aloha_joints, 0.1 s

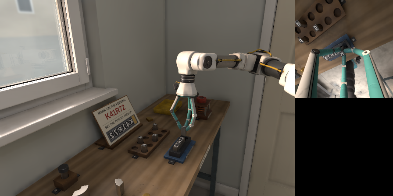R joints 99 68 -85 130 100 -91 -144, 471 -253 89, -1 10 -100, -89 -46 -4, 12, tips 0 -17 198, 5 3 198, -13 8 199. Torso joints 291. Base. Camera 211 502 499, 48 -81 -32, -87 -50 -4
[1.726, 1.179, -1.481, 2.270, 1.737, -1.590, -2.516, 0.07, 0.000, -0.017, 0.198, 0.005, 0.003, 0.198, -0.013, 0.008, 0.199, 0.291, 0.000, 0.000, 0.000]

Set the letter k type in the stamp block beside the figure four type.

[1.702, 1.188, -1.494, 2.279, 1.704, -1.569, -2.516, 0.00, 0.000, -0.008, 0.195, -0.003, -0.002, 0.195, -0.002, 0.000, 0.194, 0.292, 0.000, 0.000, 0.000]
